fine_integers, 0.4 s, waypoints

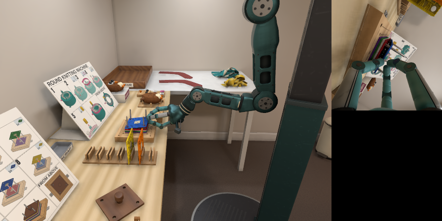R 449 159 76, 86 46 -21, 19 10 98, 6, tips 0 -16 151, 8 5 151, -8 5 151. Base. Camera -50 853 503, 47 -78 -41, -86 -51 -1
44937,15866,7616,10521,17547,14181,592,0,-1576,15105,781,451,15126,-780,450,15116,0,0,0

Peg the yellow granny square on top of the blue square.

43646,15387,10669,6944,19349,13705,2134,0,-1906,15185,1674,920,15236,-1671,918,15225,-1,1,4
